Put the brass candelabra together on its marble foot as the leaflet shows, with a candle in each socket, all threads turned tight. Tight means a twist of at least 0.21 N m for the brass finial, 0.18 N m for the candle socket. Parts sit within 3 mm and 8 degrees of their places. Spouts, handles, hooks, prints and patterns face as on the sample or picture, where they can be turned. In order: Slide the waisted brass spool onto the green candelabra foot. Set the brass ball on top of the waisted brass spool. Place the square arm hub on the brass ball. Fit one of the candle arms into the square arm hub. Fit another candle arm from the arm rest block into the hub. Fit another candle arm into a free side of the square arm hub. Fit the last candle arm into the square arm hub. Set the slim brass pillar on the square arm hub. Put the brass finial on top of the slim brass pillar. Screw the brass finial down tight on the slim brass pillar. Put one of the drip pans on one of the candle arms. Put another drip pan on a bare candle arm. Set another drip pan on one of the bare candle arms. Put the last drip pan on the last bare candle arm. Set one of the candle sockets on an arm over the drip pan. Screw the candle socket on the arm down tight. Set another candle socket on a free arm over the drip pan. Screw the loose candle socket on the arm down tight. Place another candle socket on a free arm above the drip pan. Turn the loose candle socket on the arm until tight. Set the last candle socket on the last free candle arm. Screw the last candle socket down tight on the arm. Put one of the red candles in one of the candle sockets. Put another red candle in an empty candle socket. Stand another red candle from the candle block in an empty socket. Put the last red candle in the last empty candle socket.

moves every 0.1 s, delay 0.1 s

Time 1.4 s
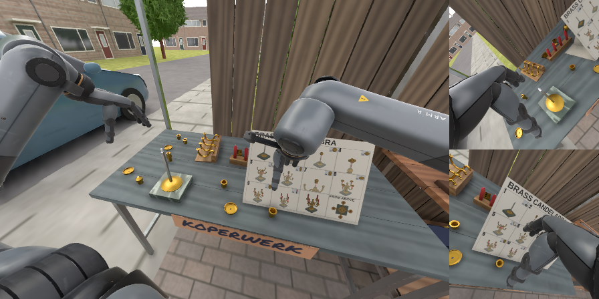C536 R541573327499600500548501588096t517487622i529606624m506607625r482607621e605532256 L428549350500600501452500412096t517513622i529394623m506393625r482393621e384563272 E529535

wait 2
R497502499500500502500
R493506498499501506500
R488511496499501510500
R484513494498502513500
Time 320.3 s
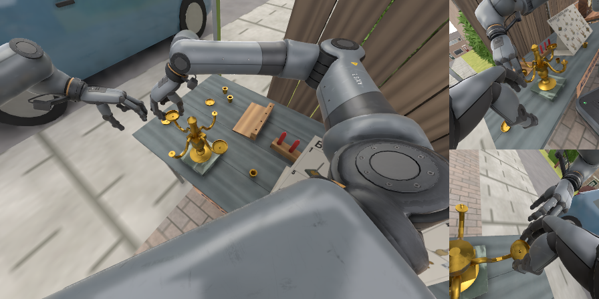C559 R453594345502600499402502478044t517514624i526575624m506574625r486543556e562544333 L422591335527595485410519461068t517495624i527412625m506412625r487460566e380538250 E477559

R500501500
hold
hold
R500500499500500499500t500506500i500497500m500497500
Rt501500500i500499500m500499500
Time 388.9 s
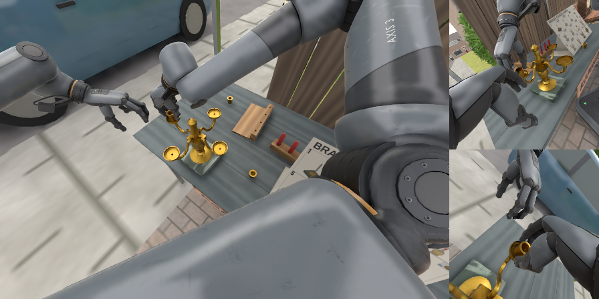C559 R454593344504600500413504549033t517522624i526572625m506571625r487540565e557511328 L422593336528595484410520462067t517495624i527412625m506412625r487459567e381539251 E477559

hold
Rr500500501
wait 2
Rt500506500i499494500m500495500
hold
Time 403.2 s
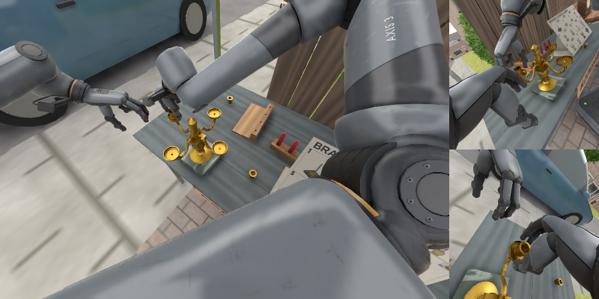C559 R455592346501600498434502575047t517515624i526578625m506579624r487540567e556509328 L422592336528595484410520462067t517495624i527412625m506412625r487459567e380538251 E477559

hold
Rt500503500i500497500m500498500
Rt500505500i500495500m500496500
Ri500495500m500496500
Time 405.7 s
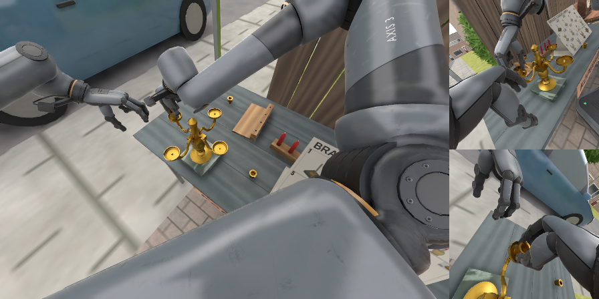C559 R455592346501600498436502577018t516530623i525565625m506564624r487540558e556510328 L422593336528595484410520462067t517495624i527412625m506412625r487459567e381538251 E477559

R498500499500533499500m500484493r500501499e471496500
R499500499500527499500t509530488i499483494r500501499
hold
R501500498500504500500t514531488i499486495m500483492r500501499
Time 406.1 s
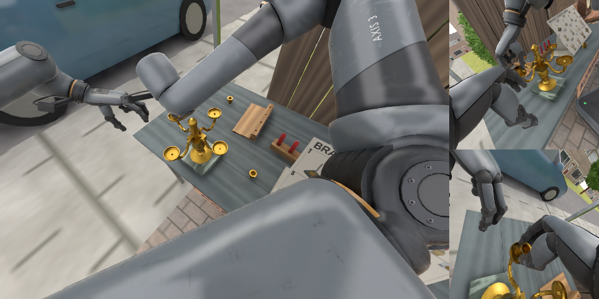C559 R455592346501600498473502596017t509530623i525562625m506565625r487542557e547509329 L422593336528595484410520462067t517495624i527412625m506412625r487459567e381538251 E477559

hold
Rt516531488
R499500497
R496500493t517531487
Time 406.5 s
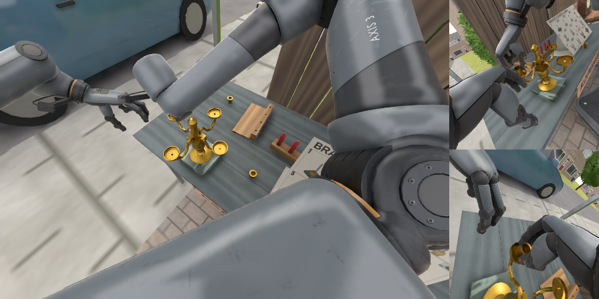C559 R455592346500600499475501597017t509530623i525562625m506565625r486543556e546509328 L422593336528595484410520462067t517495624i527412625m506412625r487459567e381538251 E477559

R496500492
hold
Rt517531487i499484494
hold
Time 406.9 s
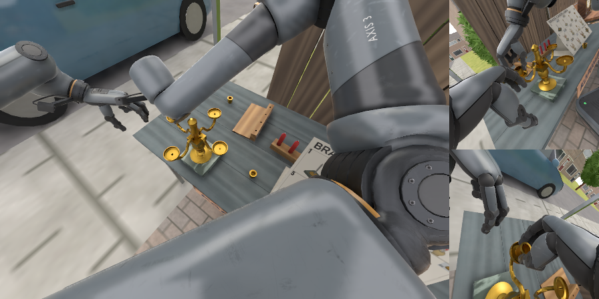C559 R454592344501600499475501597018t511530623i525563625m506565625r486543556e545509328 L422593336528595484410520462067t517495624i527412625m506412625r487459567e381538251 E477559

hold
Rt506529488m500481492
Rt501527489
Rt497522491m500481492
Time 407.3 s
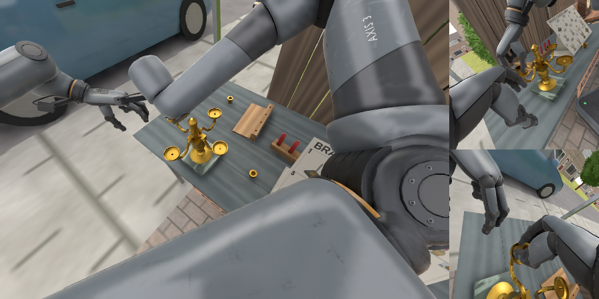C559 R454592344500600499476501597011t526535622i525561624m506565624r486543556e545509328 L422593336528595484410520462067t517495624i527412625m506412625r487459567e381538251 E477559

R501501498499505500500
R501501498499512499500t496523490m500481491
R501501498500517499500
R500501498500519500500t496523490i499488495e481498497
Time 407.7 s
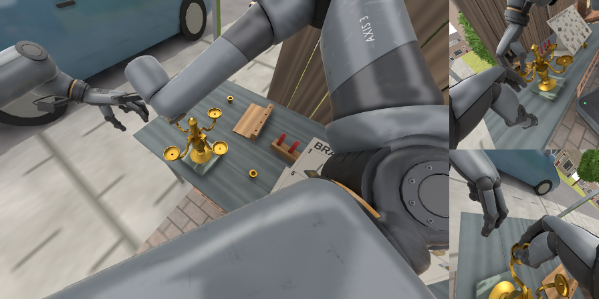C559 R453592344501600498484502599012t524535622i525560624m506565625r486543556e542509328 L422593336528595484410520462067t517495624i527412625m506412625r487459567e381538251 E477559

R500501498500515500500
hold
R502500498t500524490i499490497m500478490
R502500498499501500500
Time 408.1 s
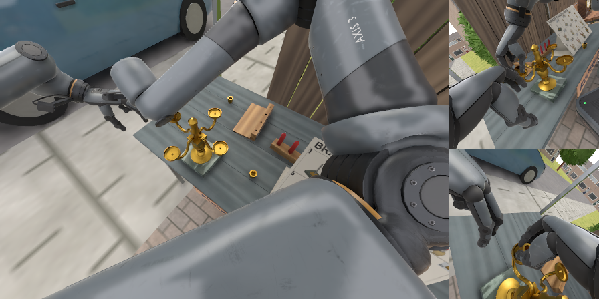C559 R453592344501600499503501600012t520534622i525558623m506567625r486543556e537508328 L422593336528595484410520462067t517495624i527412625m506412625r487459567e381538251 E477559

R502501498
hold
Rt500513496i500496499m500488496
Rt501500500i500501500m500499500
Rt500499500m500501500
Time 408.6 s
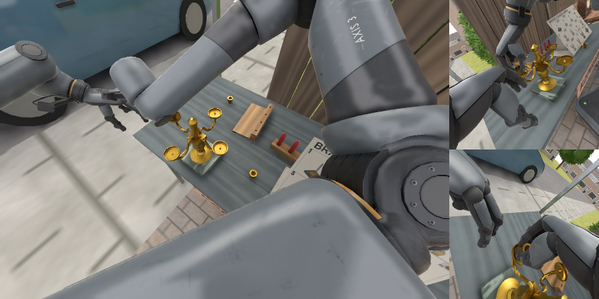C559 R453592344501600499503501600013t519533623i525559624m506567625r486543556e537508327 L422593336528595484410520462067t517495624i527412625m506412625r487459567e381538251 E477559

Rt500499500i500501500m500501500
Rt499498500i500501500m500501500
Rt500497500i500502500m500501500
Rt499490500i501511500m500507499r500499504
Rt498485501i502517500m500512499r500499505
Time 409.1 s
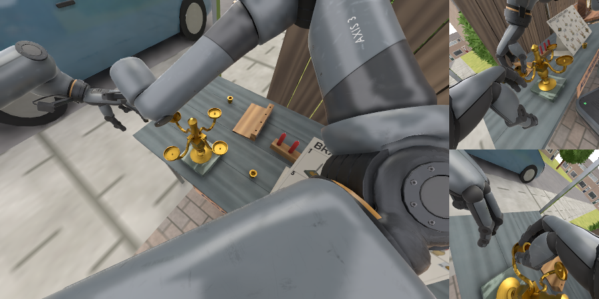C559 R453592344501600499504501600021t520530623i525563624m506572626r486543556e537508328 L422593336528595484410520462067t517495624i527412625m506412625r487459567e381538251 E477559

Ri502519499m500512498r500499505
Ri501510500m500505500r500499506
Rt499497500i500501500m500498500r500499505
Rm500495501r500499504
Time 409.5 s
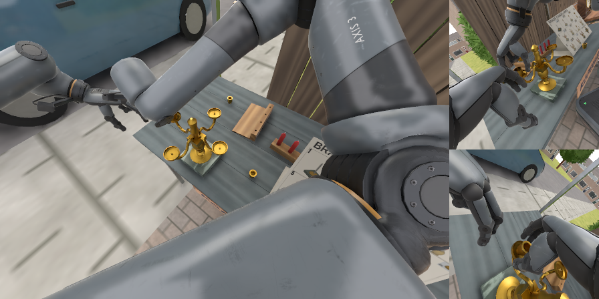C559 R453592344501600498504502600050t518517624i527582624m506583624r487541563e536508328 L422592336528595484410520462067t517495624i527412625m506412625r487459567e381538251 E477559

Rt499499500m500496500
Rr500500501
Rr500500501
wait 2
R503500503499495499500
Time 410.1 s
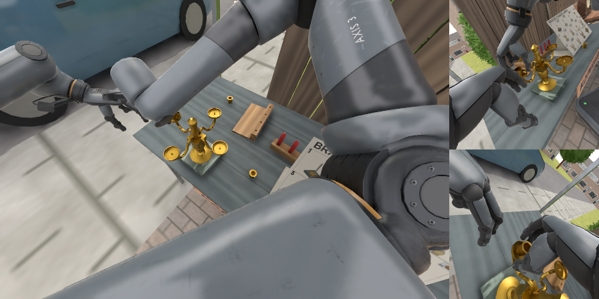C559 R453592344501600498504502600047t517515624i526579624m506579625r487540567e537508328 L422592336528595484410520462067t517495624i527412625m506412625r487459567e381538251 E477559

R505501505499491499500
hold
R502501501500498500500
R500500500
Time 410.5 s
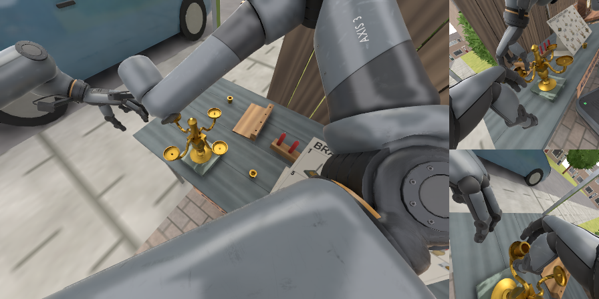C559 R454592345502600497496503600047t517515624i526579624m506579625r487540567e539509328 L422592336528595484410520462067t517495624i527412625m506412625r487459567e381538251 E477559

hold
Rt500503500i500497500m500497500
Rt500505500i500495500m500495500
Rm500495500
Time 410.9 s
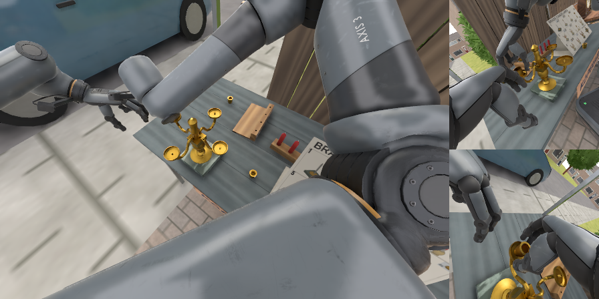C559 R454592345502600498495503600044t517517624i526577624m506577625r487540567e540509328 L422592336528595484410520462067t517495624i527412625m506412625r487459567e381538251 E477559

Rt500504500i500496500m500495500
Rt500504500i500496500m500495500
Rt500504500i500496500m500495500
Rt500504500i500496500m500495500
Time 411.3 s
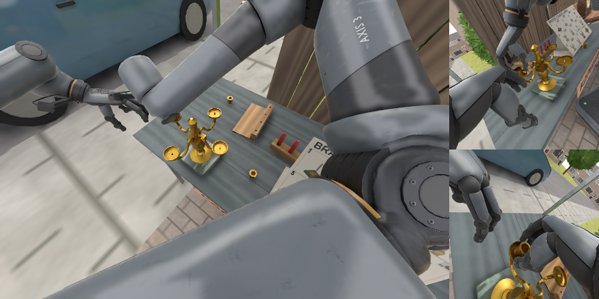C559 R454592345502600498495502600033t517522624i526572624m506571625r487540567e540509328 L422592336528595484410520462067t517495624i527412625m506412625r487459567e381538251 E477559

Rt500504500i500496500m500495500
Rt500504500i500496500m500495500
Rt500505500i500496500m500495500
Rt500505500i500496500m500495500
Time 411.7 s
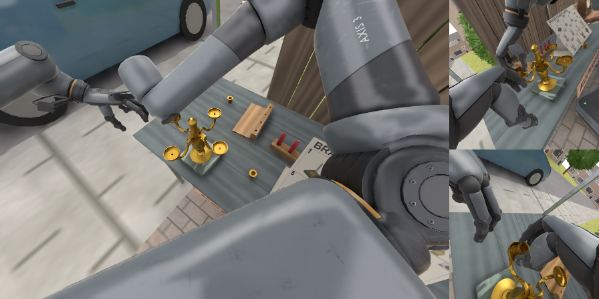C559 R454592345502600498495503600024t517526624i525567624m506565625r487540567e540509328 L422592336528595484410520462067t517495624i527412625m506412625r487459567e381538251 E477559

Rt500501499i500501500m500499499
Rt501512497i500495499m500495498r500500499
Rt502524492i499490497m500489495r500500497
Rt504532487i499485495m500485493
Rt504530488r500500497
Rt504530488i499484495m500485493r500500497
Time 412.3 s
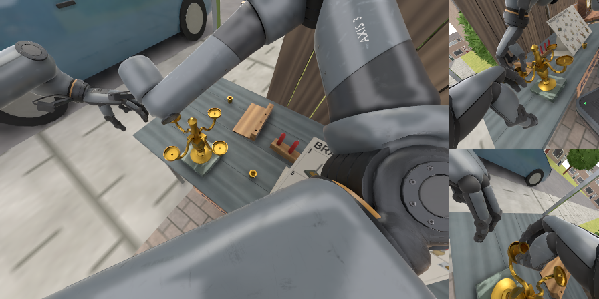C559 R454593345502600498495503600018t516529623i525566624m506562624r487540564e540509328 L422592336528595484410520462067t517495624i527412625m506412625r487459567e381538251 E477559

Rr500500497
Rr500500497
R500500500500502500500
R500500500500510500500r500501497
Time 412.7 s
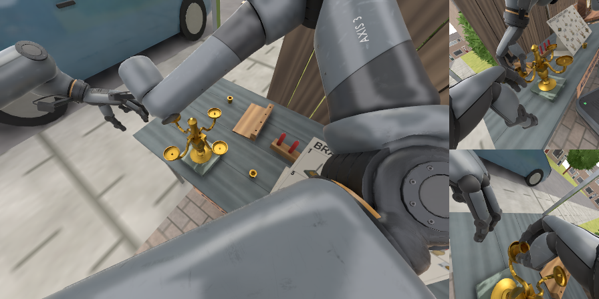C559 R454593345502600498496502600018t516529623i525565624m506562624r487540560e540509328 L422592336528595484410520462067t517495624i527412625m506412625r487459567e381538251 E477559

R500500500500520500500
R499500500500525500500
R499500500500524499500t507530488m500484493r500501498e477501496
R500500500500516499500
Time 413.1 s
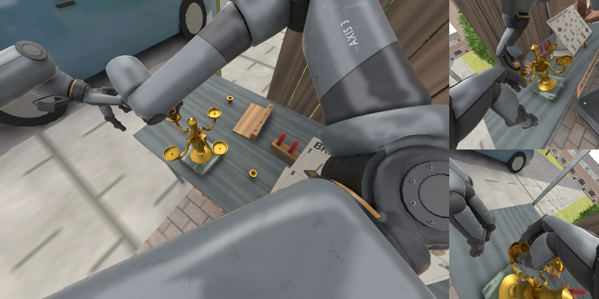C559 R454592345501600497524502597018t512530623i525564624m506563624r487541558e534510328 L422592336528595484410520462067t517495624i527412625m506412625r487459567e381538251 E477559

Rt511530488i499486495r500501499
hold
hold
R500501499500511500500t513530488m500483492
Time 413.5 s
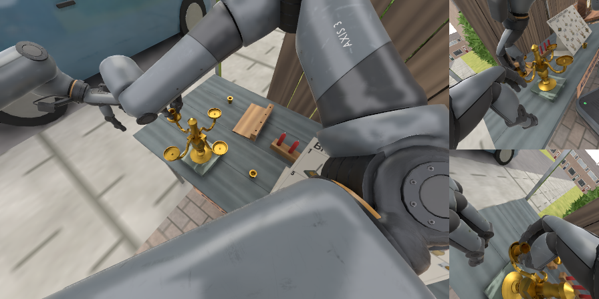C559 R454593345502600497532502595018t512530623i525564624m506564625r486542557e530510327 L422593336528595484410520462067t517495624i527412625m506412625r487459567e381538251 E477559

R500501499500520500500
R499501499500516500500
hold
Rt514531488m500482492
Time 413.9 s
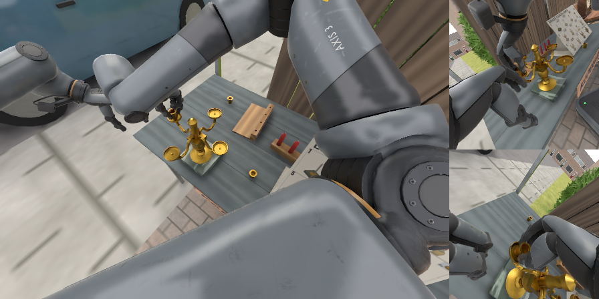C559 R454593346501600498549501587018t511530623i525563624m506564625r486542557e527511326 L422593336528595484410520462067t517495624i527412625m506412625r487459567e381538251 E477559

hold
hold
R499501497500495500500t515528489i499488496m500484493
R498501496500488500500t516523492i499491497m500487494
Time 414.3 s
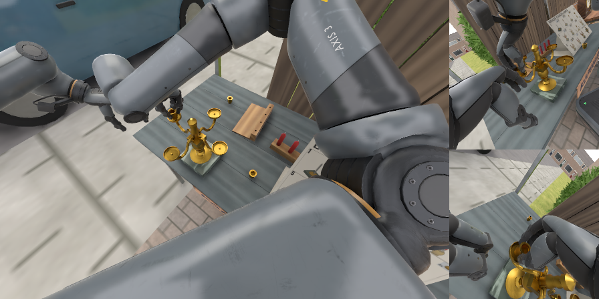C559 R454593345501600498548501588018t512530623i525564624m506564625r486542557e526511326 L422593336528595484410520462067t517495624i527412625m506412625r487459567e381538251 E477559

R498500496499486500500t515520494i499493498m500489496
R498500497499487500500t511517495i499493498m500490496
R499500497500492500500t504515496i499494499m500491497e504496499
R499500498500497500500t500512497
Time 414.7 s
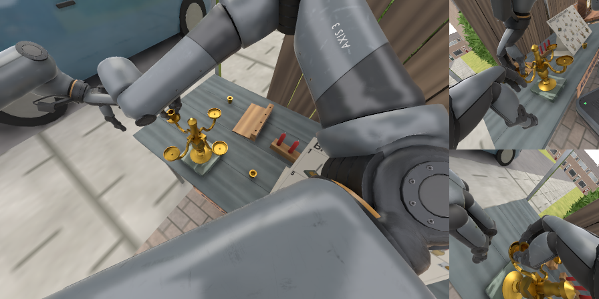C559 R453593344502600498530502595018t523530623i525565624m506564625r486542557e530510327 L422593336528595484410520462067t517495624i527412625m506412625r487459567e381538251 E477559

Rt499511497i499494498m500492497
Rt499510497i499495498
hold
Rt499508498i500497499m500494498
Rt500503499i500499500m500498499
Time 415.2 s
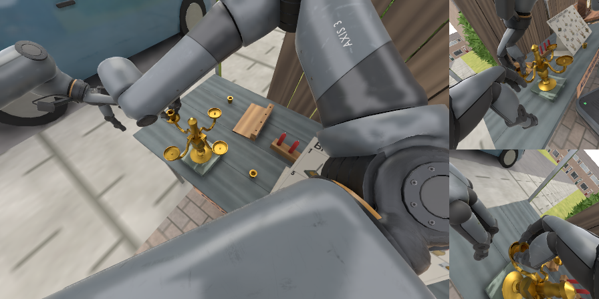C559 R453592344502600498529502596019t521529624i525565624m506564625r486542557e530509327 L422592336528595484410520462067t517495624i527412625m506412625r487459567e381538251 E477559

Rt501500500i500501500m500501500
Rt500499500i500501500m500501500
Rt500498500i500502500m500502500
Rt500498500i500502500m500502500
Rt499494500i501506500m500507500r500499502
Rt497490500i501512500m500512500r500499505
Rt496490500r500499505
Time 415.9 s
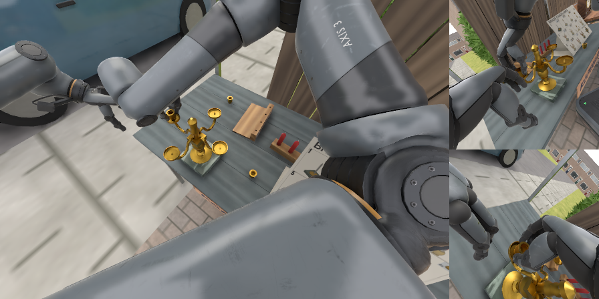C559 R453592344502600498529502596027t522525624i526569624m506568625r487542557e530509327 L422592336528595484410520462067t517495624i527412625m506412625r487459567e381538251 E477559

Ri500505501r500499506
Rt498497500r500499505
Ri500499500r500499504
hold
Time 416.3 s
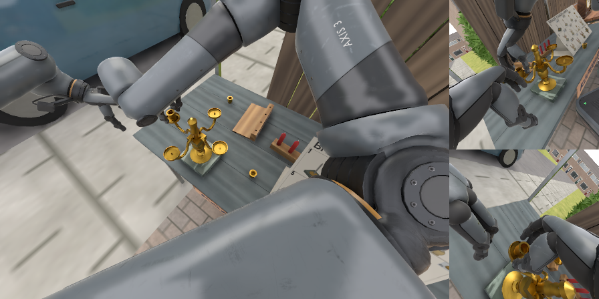C559 R453592344502600498529502596046t518516624i526578625m506578625r487541564e530509327 L422592336528595484410520462067t517495624i527412625m506412625r487459567e381538251 E477559

Rt499500500r500500501
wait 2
R500489500
R501478502
R505473507500498500500
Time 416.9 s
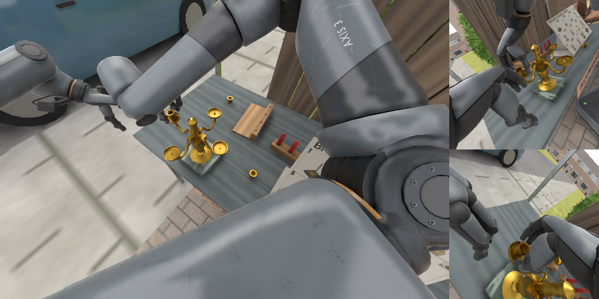C559 R453591344502600498529502596046t517515624i526578625m506578625r487540566e531509326 L422592336528595484410520462067t517495624i527412625m506412625r487459567e381538251 E477559

R511475514500495500500
R522482527501493500500
R530490538501491500500e539496502
R534498543500491500500e541500502
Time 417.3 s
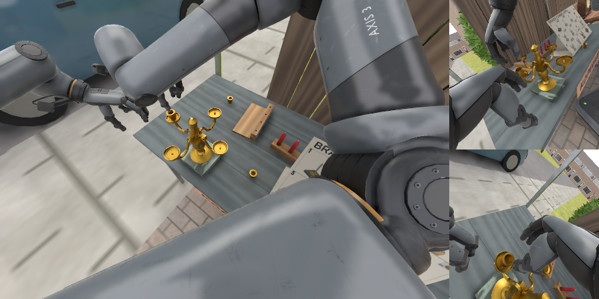C559 R458581351502600499523501597046t517515624i526578625m506578625r487540566e540505327 L422592336528595485410520462067t517495624i527412625m506412625r487459567e381538251 E477559

R534501544500492501500e539504501
R534504543500492501500e536507500
R534507543500492500500
R534509543501493500500
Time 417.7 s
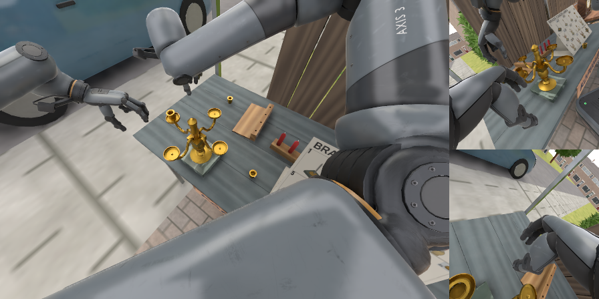C559 R473581369501600499510501599047t517515624i526578625m506578625r487540566e556506327 L422593336528595484410520462067t517495624i527412625m506412625r487459567e381538251 E477559

R534512542501493500500
R533515542501493500500e521511499
R532518541500493501500e517511499
R531521540500493501500e514513500
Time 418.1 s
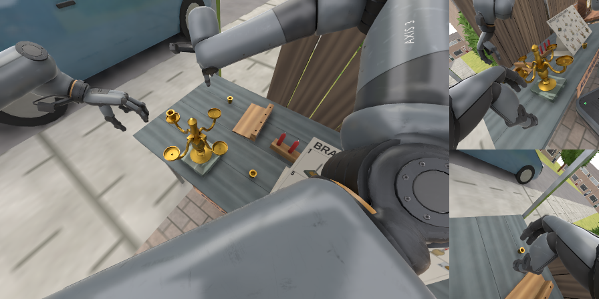C559 R487586388502600499499501600046t517515624i526578625m506578625r487540566e567512326 L422593336528595485410520462067t517495624i527412625m506412625r487459567e381538251 E477559

R530525538501493501500e510515502
R529529536501494500500
R526534533501494500500
R522539529501494501500
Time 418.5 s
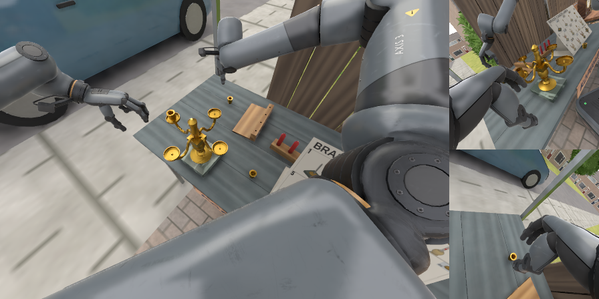C559 R500597404501600499489501599046t517515624i526578625m506578625r487540566e571518327 L422593336528595485410520462067t517495624i527412625m506412625r487459567e381539251 E477559

R519544525500494501500
R513546518500495501500e491525508
R508545511501497500500e489523507
R503535505501498500500
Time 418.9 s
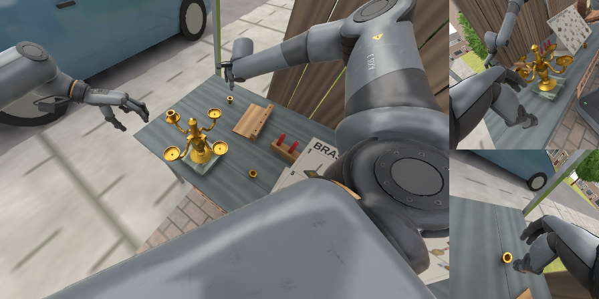C559 R509615415500600499480501598046t517515624i526578625m506578625r487540566e569528330 L422593336528595485410520462067t517495624i527412625m506412625r487459567e381539251 E477559

R500523501
R499510500
hold
hold
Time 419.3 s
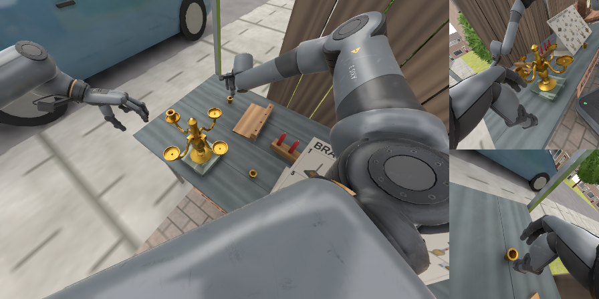C559 R510626417500600500478500598046t517515624i526578625m506578625r487540566e567534332 L422592336528595484410520462067t517495624i527412625m506412625r487459567e381538251 E477559

R499507498
R498515498499500501500
R498520498
R498520499
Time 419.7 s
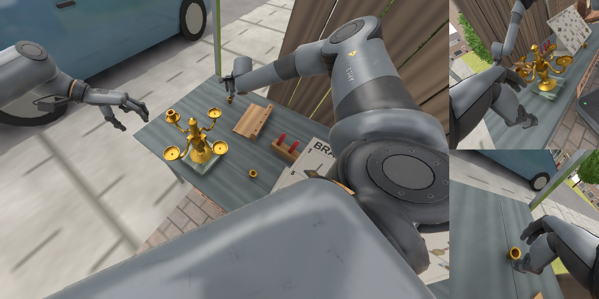C559 R509629416500600500478500598046t517515624i526578625m506578625r487540566e567536332 L422592336528595485410520462067t517495624i527412625m506412625r487459567e381538251 E477559

R499519499
R500515500
R499509500
hold
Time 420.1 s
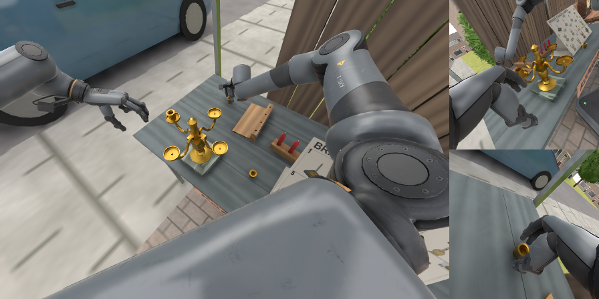C559 R509637416499600499478501598046t517515624i526578625m506578625r487540566e565541333 L422592336528595484410520462067t517495624i527412625m506412625r487459567e381538251 E477559

hold
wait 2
Rt500503500i500497500m500497500
Rt500505500i500495500m500494500
Rt500505500
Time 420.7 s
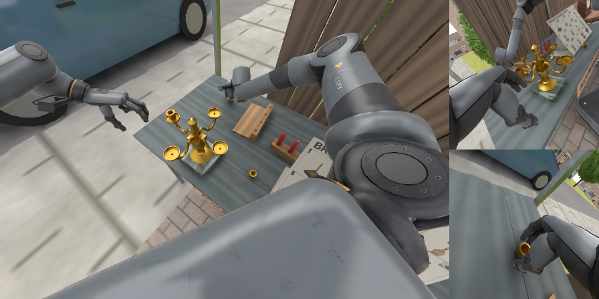C559 R509638416499600499478500598044t517516624i526576625m506577625r487540566e565542333 L422592336528595484410520462067t517495624i527412625m506412625r487459567e381538251 E477559

Rt500505500i500495500m500494500
Rt500505500i500495500m500494500
Rt500504500m500494500
Rt500505500i500495500m500494500
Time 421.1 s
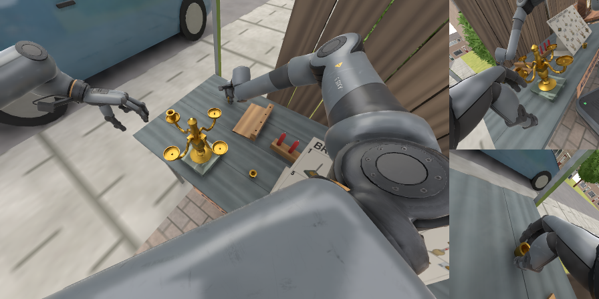C559 R509637416499600499478500598031t517522624i526570625m506569625r487540566e565542333 L422592336528595484410520462067t517495624i527412625m506412625r487459567e381538251 E477559

Rt500505500i500496500m500494500
Rt500505500i500495500m500494500
Rt500500499i500495500m500499499
Ri500495500m500500499
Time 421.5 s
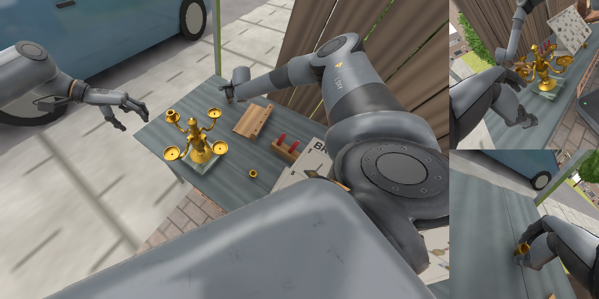C559 R509637416499600499478500598022t517526624i525565625m506564626r487540566e565542333 L422592336528595484410520462067t517495624i527412625m506412625r487459567e381538251 E477559

Rt500504499i500500499m500497499
Rt501509499i500500499m500495499
Rt501512498i500499499m500494498r500500497
Rt501510498i500497499m500495498
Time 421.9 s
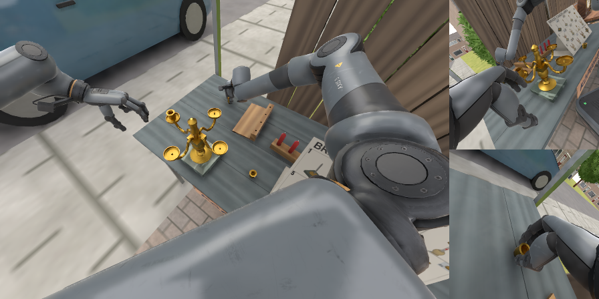C559 R509637416499600499478500598021t517526624i525564624m506563625r487540566e565542333 L422592336528595484410520462067t517495624i527412625m506412625r487459567e381538251 E477559

Rr500500497
Ri500496499m500494498r500500497
Rt500509498r500500497
hold
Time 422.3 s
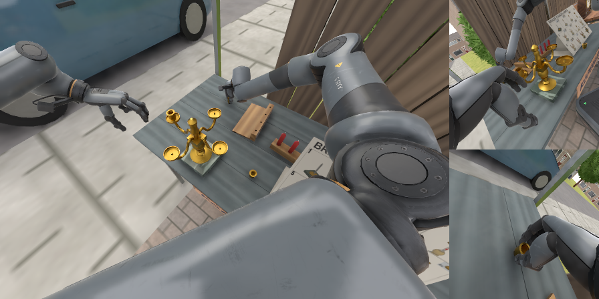C559 R509637416499600499478500598020t517527624i525564624m506563625r487540562e565542333 L422592336528595484410520462067t517495624i527412625m506412625r487459567e381538251 E477559

R500499500r500500497
R500493500
R500487500t500510498r500501497
R500489499m500493498
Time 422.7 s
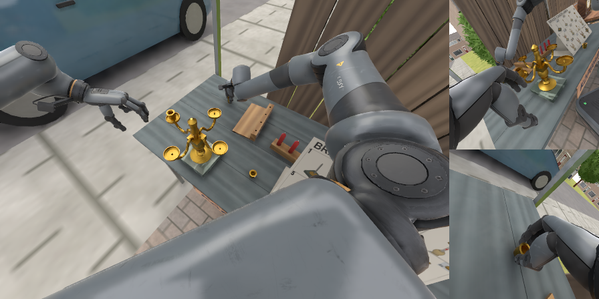C559 R509636416499600499478500598021t517527624i525564624m506563625r487540559e565542332 L422593336528595484410520462067t517495624i527412625m506412625r487459567e381538251 E477559

R501495499
Rm500493497r500501499
R500500500
Rt501511498m500493497r500501499
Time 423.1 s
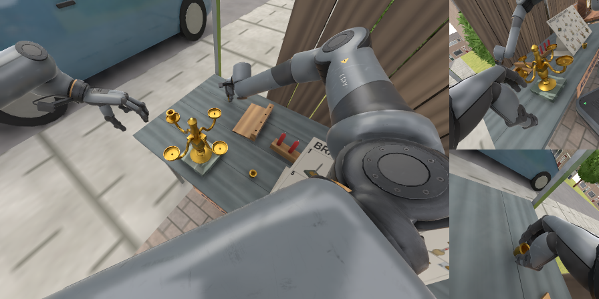C559 R509634416499600499478500598020t517527624i525564624m506563625r487542557e566540332 L422592336528595484410520462067t517495624i527412625m506412625r487459567e381538251 E477559

R500497500t501511497i500496499e498494501 L500497499
R500493500r500501500e498490501 L500493499e500492500
R500487500t500512497m500493497e499487500 L500488500e500488500
R500484499e500484500 L500484500e500484501
